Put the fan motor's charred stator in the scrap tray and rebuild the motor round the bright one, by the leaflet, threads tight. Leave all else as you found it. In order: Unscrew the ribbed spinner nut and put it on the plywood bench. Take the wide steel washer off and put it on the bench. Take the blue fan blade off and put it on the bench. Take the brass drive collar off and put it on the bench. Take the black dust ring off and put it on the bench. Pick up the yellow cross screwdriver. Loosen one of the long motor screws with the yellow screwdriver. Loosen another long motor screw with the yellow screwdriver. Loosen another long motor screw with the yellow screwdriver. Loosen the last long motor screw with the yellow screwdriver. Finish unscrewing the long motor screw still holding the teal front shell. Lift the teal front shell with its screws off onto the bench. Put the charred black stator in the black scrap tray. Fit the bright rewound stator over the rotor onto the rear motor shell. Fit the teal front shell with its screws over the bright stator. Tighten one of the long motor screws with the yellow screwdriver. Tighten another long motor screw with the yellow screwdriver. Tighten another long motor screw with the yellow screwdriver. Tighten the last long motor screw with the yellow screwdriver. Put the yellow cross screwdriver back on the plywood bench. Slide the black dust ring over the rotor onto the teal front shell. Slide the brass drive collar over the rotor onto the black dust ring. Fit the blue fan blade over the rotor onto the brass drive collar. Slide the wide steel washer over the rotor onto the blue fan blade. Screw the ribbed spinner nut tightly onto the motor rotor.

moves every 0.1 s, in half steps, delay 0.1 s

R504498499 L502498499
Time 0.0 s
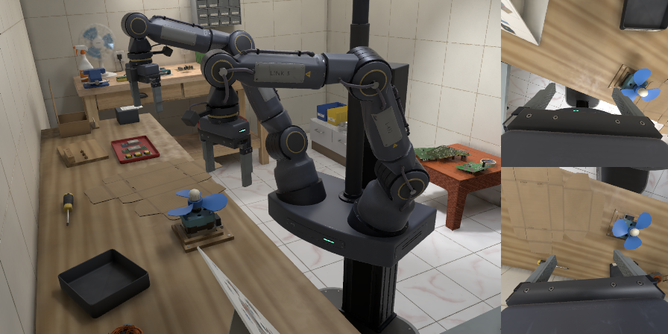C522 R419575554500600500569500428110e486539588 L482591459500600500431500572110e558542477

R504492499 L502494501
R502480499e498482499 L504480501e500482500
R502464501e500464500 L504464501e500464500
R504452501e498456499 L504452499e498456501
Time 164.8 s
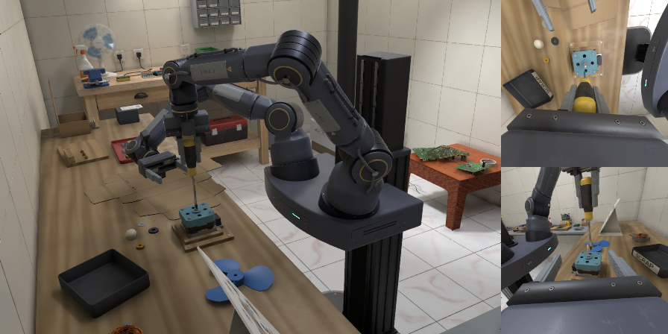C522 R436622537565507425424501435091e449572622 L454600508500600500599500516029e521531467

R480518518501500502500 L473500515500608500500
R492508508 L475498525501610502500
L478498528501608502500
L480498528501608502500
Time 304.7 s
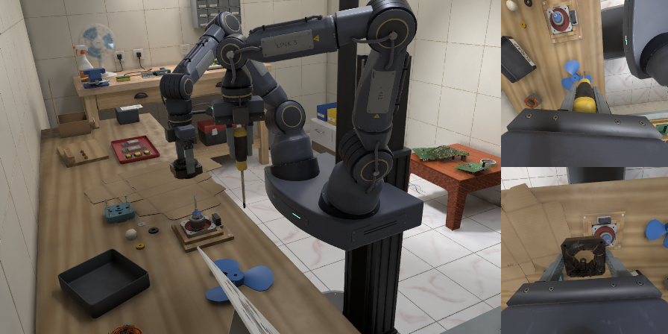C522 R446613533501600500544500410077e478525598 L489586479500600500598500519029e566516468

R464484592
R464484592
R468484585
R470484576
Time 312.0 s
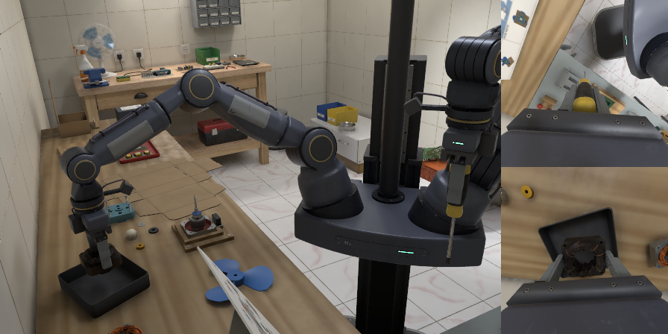C522 R405638456501600500562499421077e464552501 L584586415500600500558500581029e648516460

R502522506500472500500
R501534504501472502500
R501542504501482502500
R502542501
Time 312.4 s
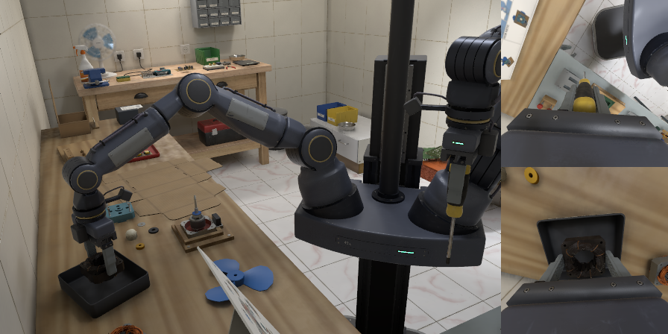C522 R405646457500600500575500434077e462555501 L584586415500600500558500581029e648516460

R503532503
R502518501
R502502501
hold
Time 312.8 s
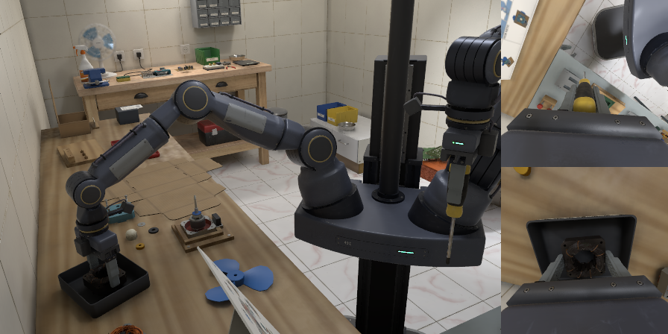C522 R405652457500600500575500434077e461558500 L584586415500600500558500581029e648516460

hold
R502498501500500500513
hold
hold
hold
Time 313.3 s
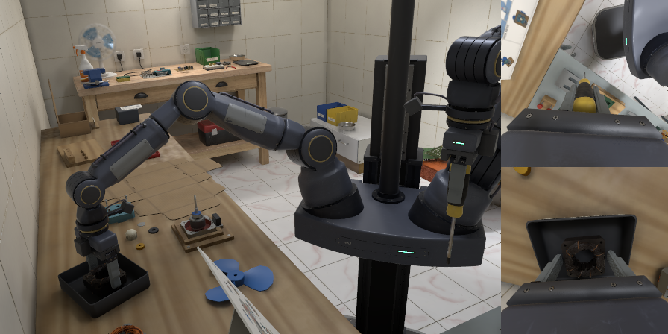C522 R405652457500600500575500434090e461558500 L585586415500600500558500581029e648516460

hold
hold
hold
R504474499
R505452495500500500510
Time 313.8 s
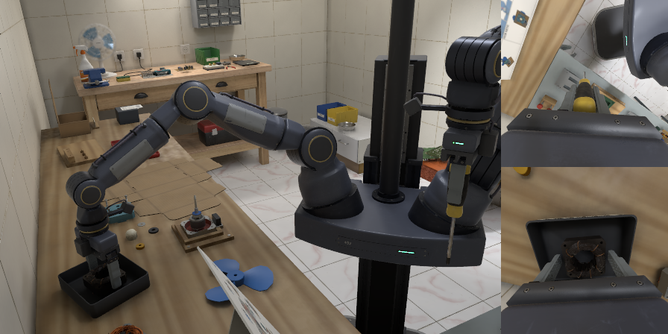C522 R405651457501600501575500434090e461557500 L584586415500600500558500581029e648516460

R516450473500498500500
R530466447
R541482425500498500500
R546492414500496500500
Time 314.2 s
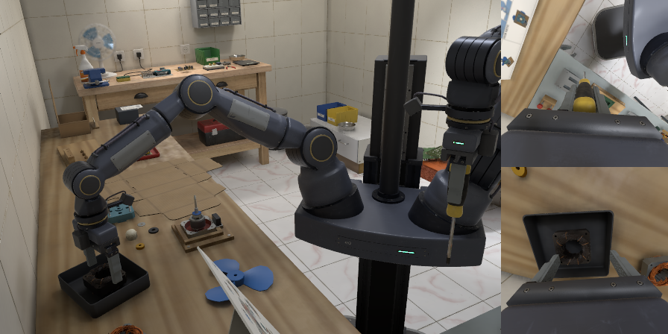C522 R410643447501600501576500435100e464554495 L584586415500600500558500581029e648516460

R547498411
R549498411498496501500e509514454
R548496413e509516454
R548496413498498501500
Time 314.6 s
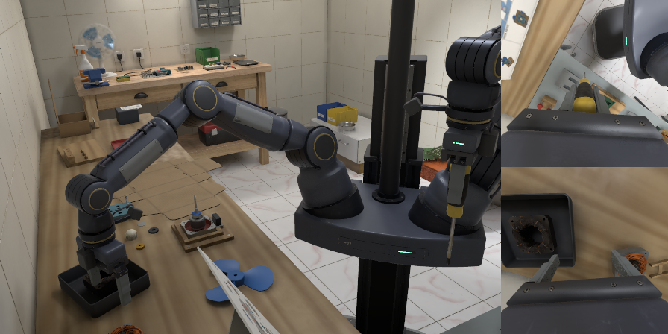C522 R420643428500600500578500437100e466557485 L584586415500600500558500581029e648516460

R549498411500496500500
R544500416
R539506426500498500500
R531514444498498501500
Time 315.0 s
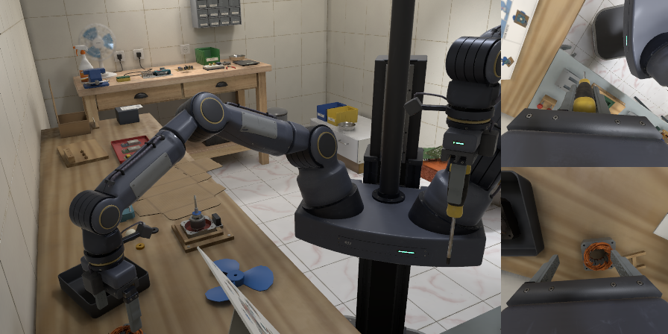C522 R429644409500600501579500439100e470562473 L585586414500600500558500581029e648516460

R517510471
hold
R502498501
hold
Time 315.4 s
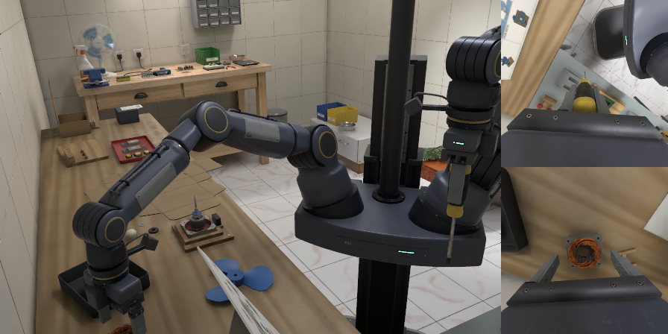C522 R431645405500600500579500439100e471564470 L585586415500600500558500581029e648516460

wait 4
R501498502
hold
hold
hold
R498518501
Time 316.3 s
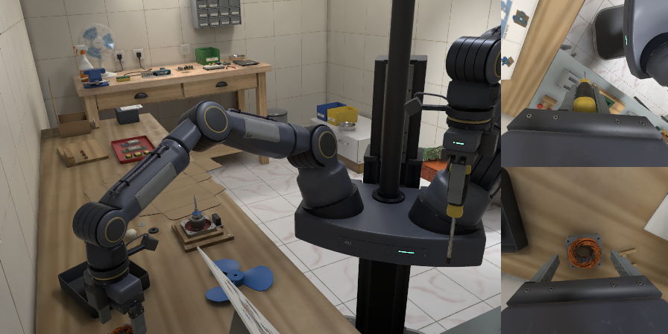C522 R431645405500600500579500439100e471564470 L585586415500600500558500581029e648516460

R498536499500498500500
R498538499
R500524500
R502512501
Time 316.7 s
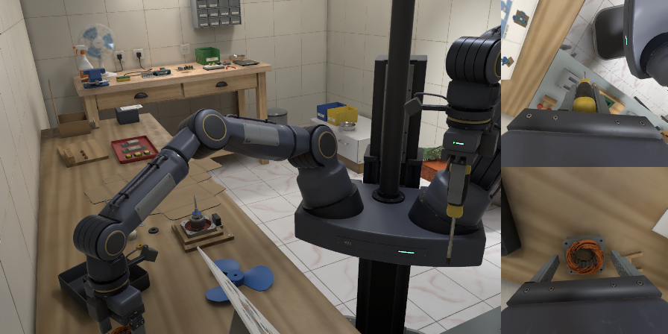C522 R431653405501600500580500440100e470569468 L584586414500600500558500581029e648516460

hold
hold
R500498500500500500460
R500498500500500500460
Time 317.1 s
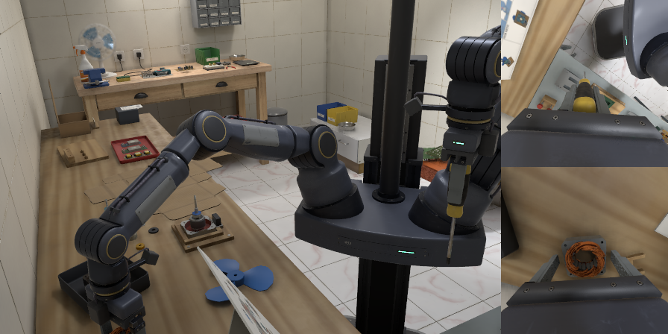C522 R431653405500600500580500440100e470569468 L585586415500600500558500581029e648516460

R502498501500500500460
hold
R502498501500500500460
R502498501500500500460
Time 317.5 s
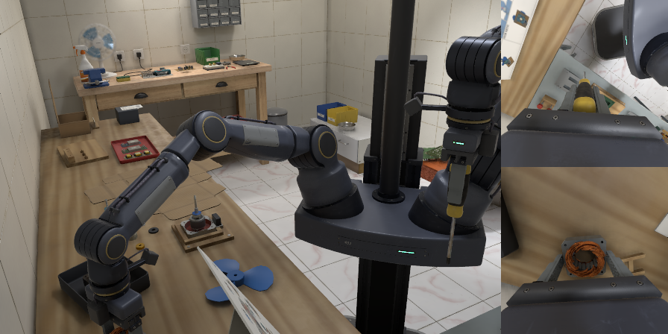C522 R431653405501600500580499440077e470569468 L585586415500600500558500581029e648516460

R501498502501500502490
R501498502501500502490
R501498502500500500490
hold
hold
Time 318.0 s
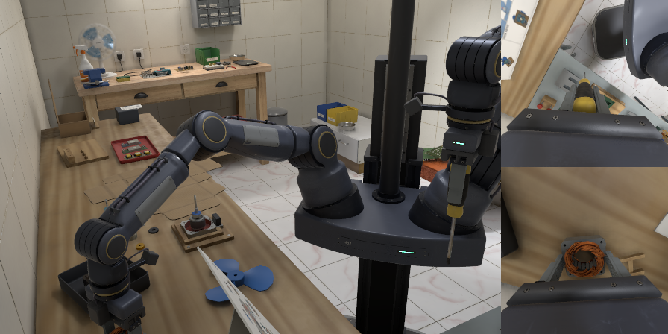C522 R431653405501600500580499440077e470569468 L585586415500600500558500581029e648516460

hold
hold
R501482502
R502462501
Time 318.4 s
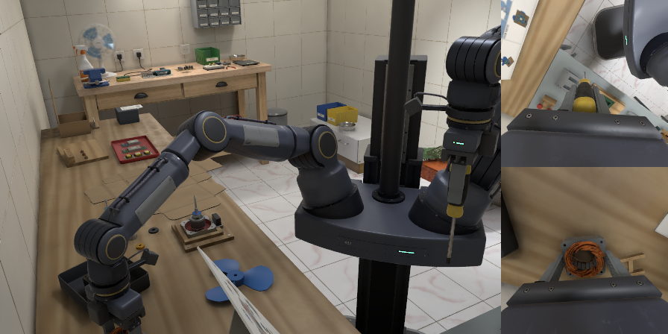C522 R431653405501600500580500440077e470569468 L585586415500600500558500581029e648516460

R507428502
R515404509
R535410522
R558426534
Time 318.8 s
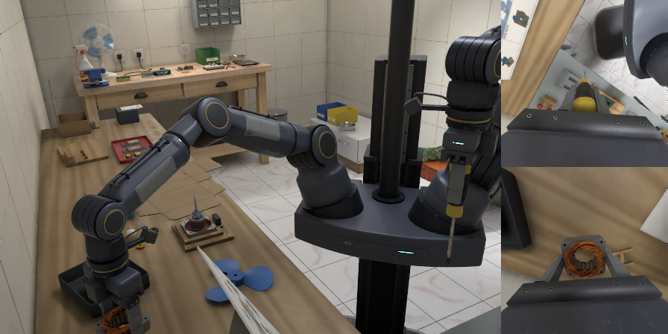C522 R434638407500600500580500440077e473558473 L584586415500600500558500581029e648516460

R576442546
R579448550e524424560
R583450551500500500500
R581448551
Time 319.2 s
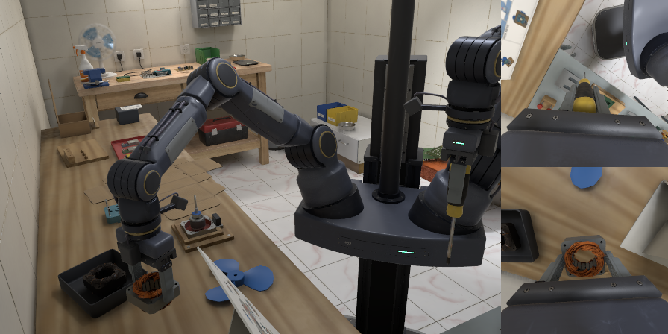C522 R450627417500600500580500440077e478540485 L584586415500600500558500581029e648516460

R583448551
R583448551
R583450551
R583450551
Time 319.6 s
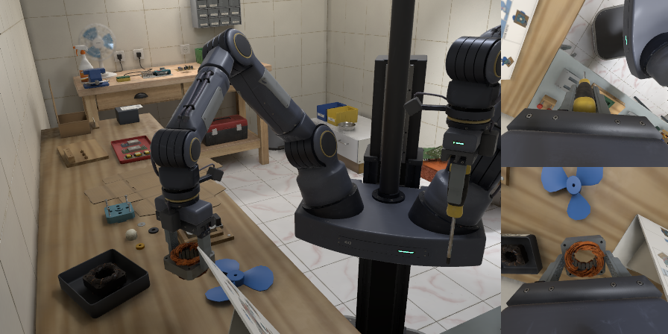C522 R468617428500600500580500440077e488528498 L585586415500600500558500581029e648516460

R578452548
R569456542
R552466532
R534476520
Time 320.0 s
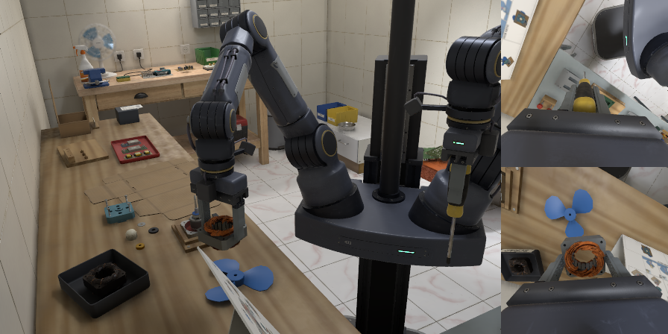C522 R482610437500600500580500440077e496521509 L585586415500600500558500581029e648516459

R517486508
hold
hold
R501494502
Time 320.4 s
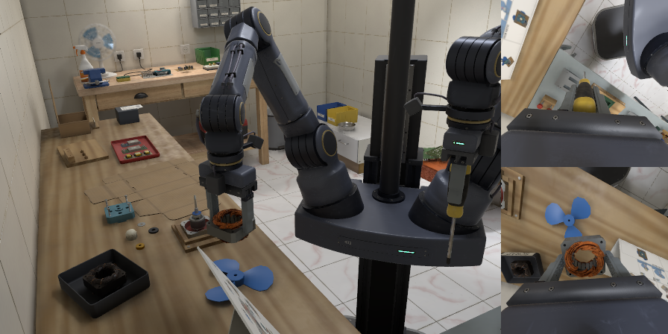C522 R484609438500600500580500440077e497520510 L585586414500600500558500581029e648516459

hold
B500498494
B499493484
B498488472
B497484461
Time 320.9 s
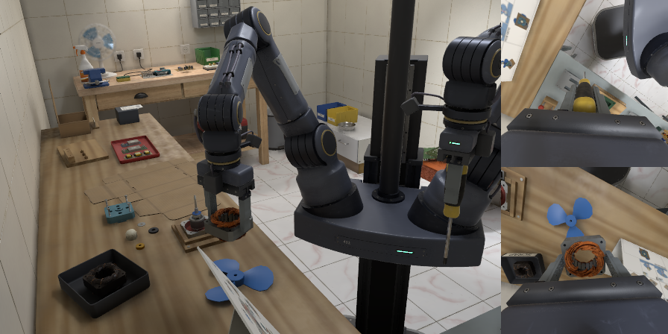C522 R480608442500600500578500437077e494520515 L580586415500600500561500579029e644516458

B496480451
B496476442
B495473434
B494470427
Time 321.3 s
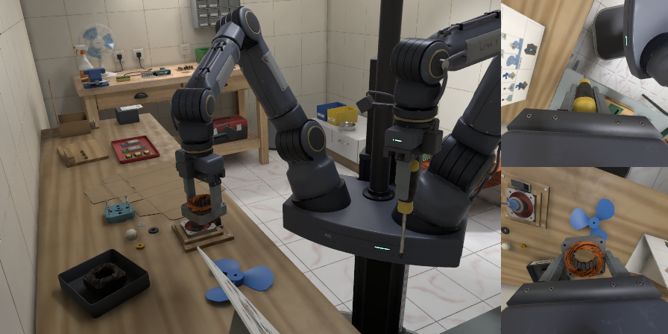C522 R463609465500600500567500426077e488520536 L558586423500600500572500569029e625516455

B494469424
B494469423
B493468421
B493468421
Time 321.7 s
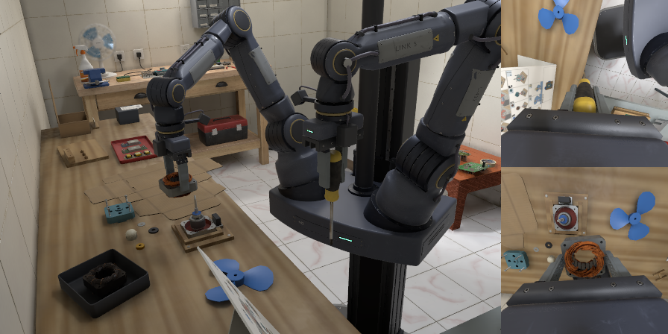C522 R444609502500600500549500413077e485520566 L527586439500600500586500551029e600516456

B494469424
B495471429
B495473435
B496477444
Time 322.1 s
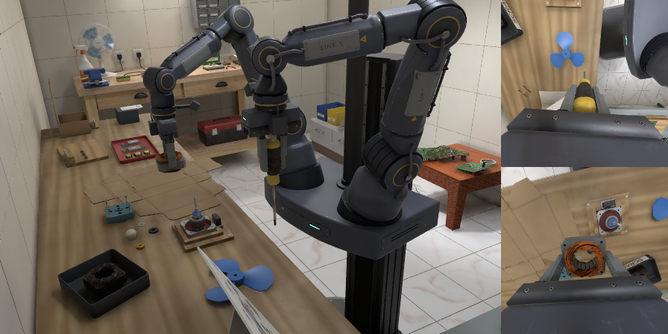C522 R434609542500600500528500404077e488520594 L501586462500600500595500531029e577516461

B496481452
B497485463
B498489474
B500494485
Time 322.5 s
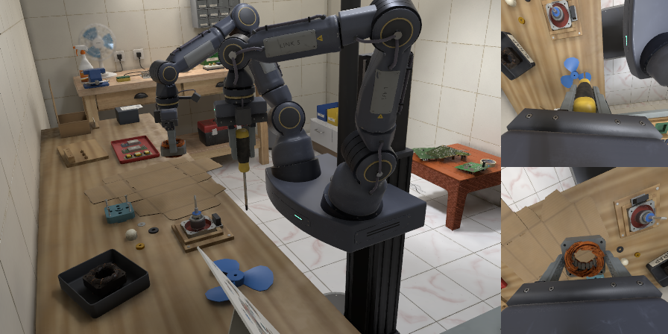C522 R433609566500600500515500401077e493520609 L489586478500600500598500518029e565516467

hold
hold
hold
hold
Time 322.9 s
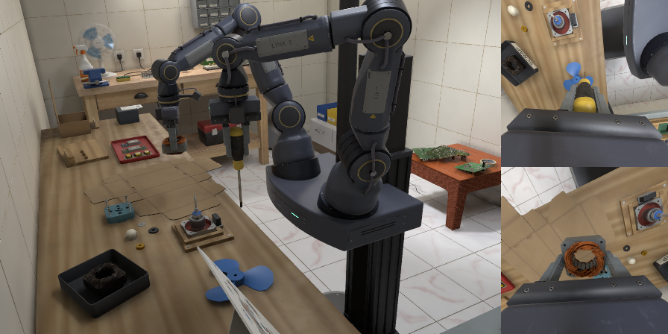C522 R433609568500600500514500401077e493520610 L487586480500600500599500516029e564516467

hold
hold
hold
R507496488500498500500
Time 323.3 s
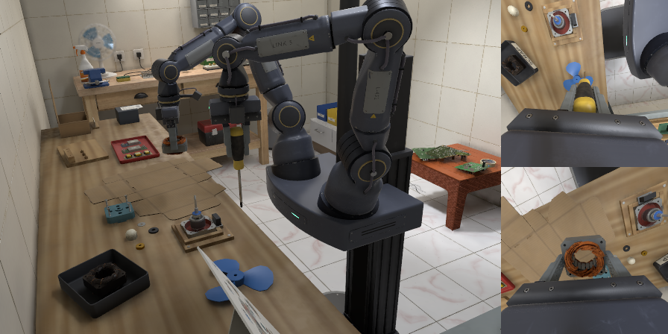C522 R433609568500600500514500401077e493520610 L487586480500600500599500516029e564516467

R513498472500496500500
R522502449500492500500
R530506426500488500500
R535508412500484500500
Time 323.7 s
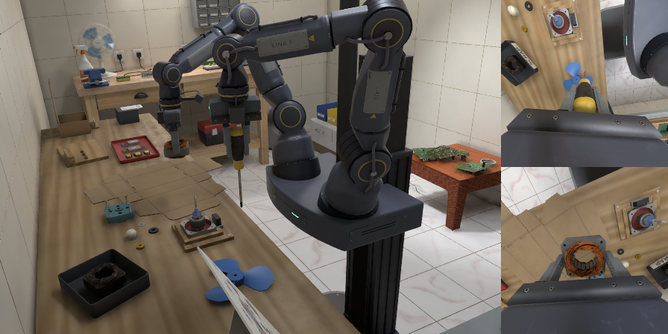C522 R436610561500600500518500402077e491521608 L487586480500600500599500516029e564516467

R538510406498484501500
R538510406498484501500
R539512405500484500500
R538510406500484500500
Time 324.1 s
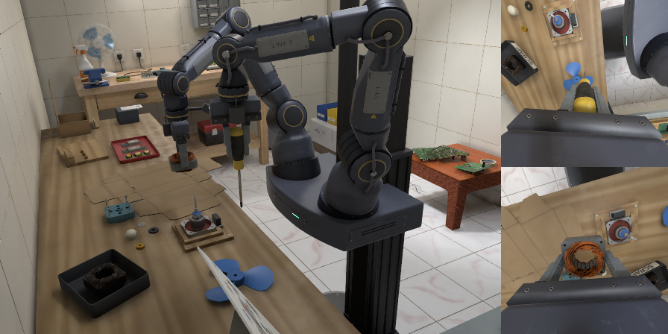C522 R444614540500600500530500405077e484522601 L487586480500600500599500516029e564516467

R539510403500484500500
R537508412498486501500
R535508419498486501500
R524504442500490500500
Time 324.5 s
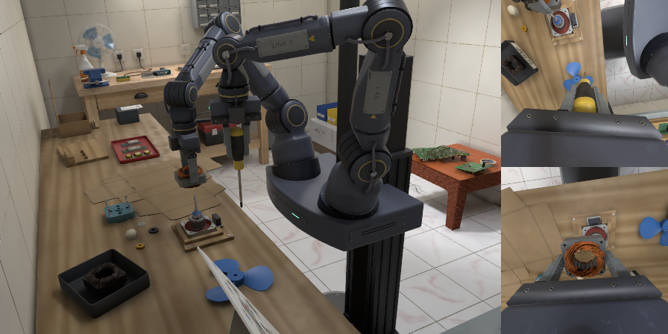C522 R452617519500600500541500409077e476526586 L487586480500600500599500516029e564516467

R516500465500494500500e483512473
R507496486
hold
hold
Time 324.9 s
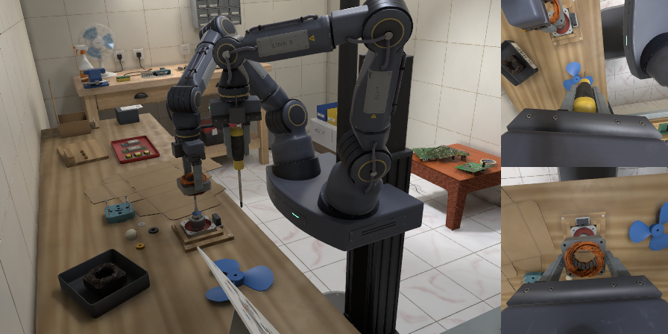C522 R454618514500600500544500410077e474528582 L487586480500600500599500516029e564516467

hold
hold
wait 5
R502506501
R502520501
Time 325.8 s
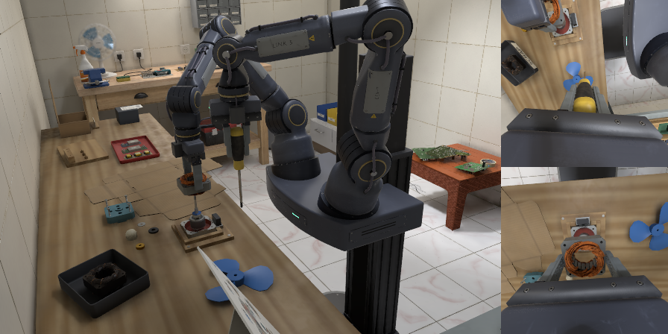C522 R454619514500600500544500410077e474528582 L487586480500600500599500516029e564516467

R501536502
R500546500
R501552502
R502552501
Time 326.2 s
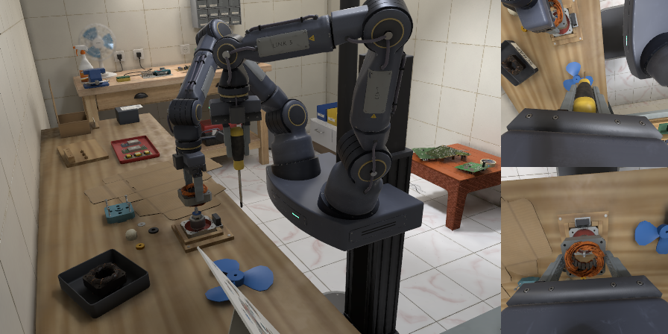C522 R454628514500600500544500410077e471530580 L487586480500600500599500516029e564516467

R502546501
R502536501
R501526502
R502520499
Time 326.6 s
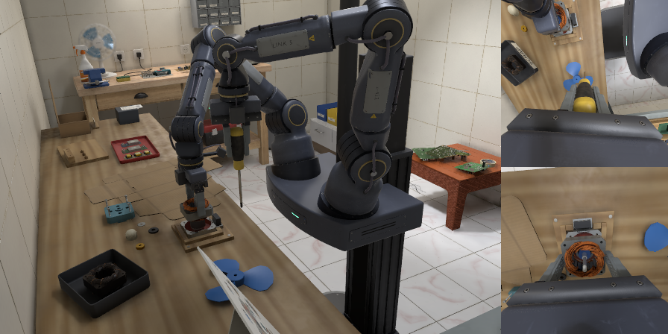C522 R454640514500600500544500410077e467534575 L487586480500600500599500516029e564516467

R502518501
R502516501
R502514501
R502512501
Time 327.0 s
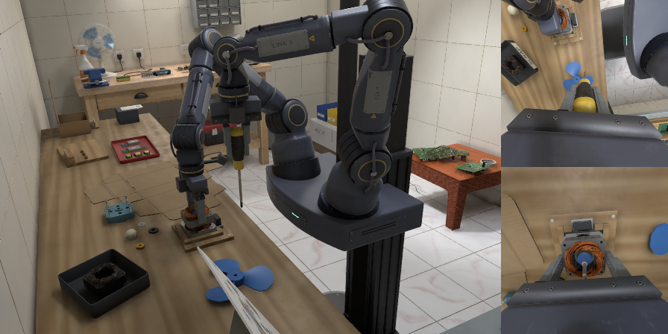C522 R454645514500600500544500410077e465536573 L487586480500600500599500516029e564516467

R501504502
hold
hold
hold
R502498499
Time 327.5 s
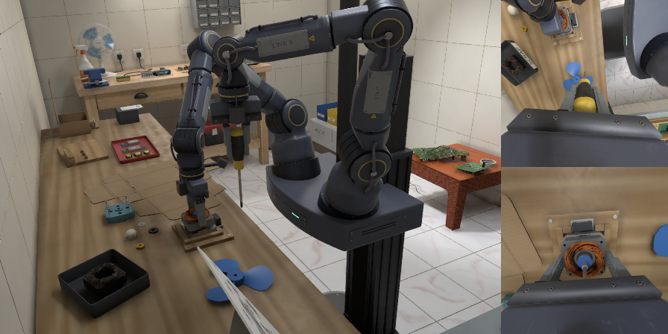C522 R454646514500600500544500410077e465536573 L487586480500600500599500516029e564516467

R502502499
R502504499
R502502501
hold
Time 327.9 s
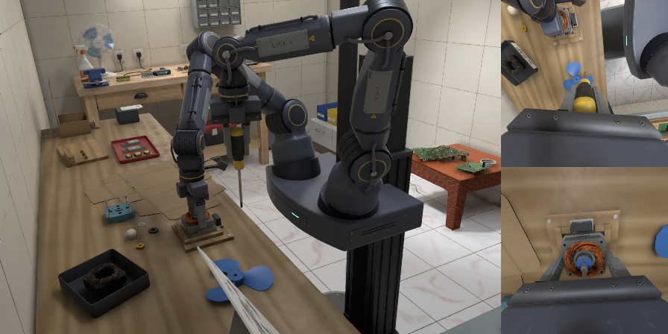C522 R454648514500600500544500410077e464537572 L487586480500600500599500516029e564516467

R501496502
hold
hold
R502500501501500502523
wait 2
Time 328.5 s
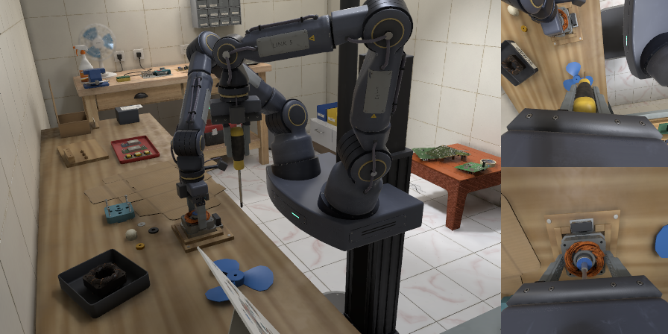C522 R454648514500600500544500410077e464537572 L487586480500600500599500516029e564516467

hold
hold
hold
R501500502500500500500
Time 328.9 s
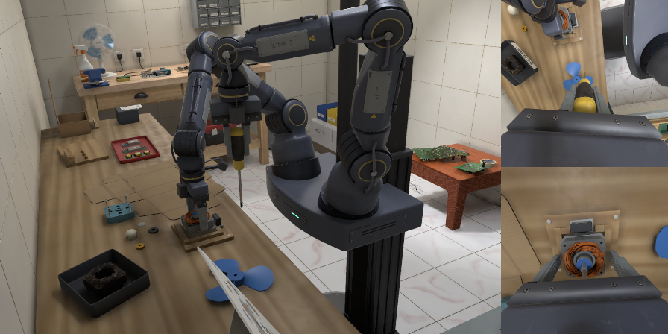C522 R454648514500600500544500410100e464537572 L487586480500600500599500516029e564516467

hold
hold
hold
R502484499
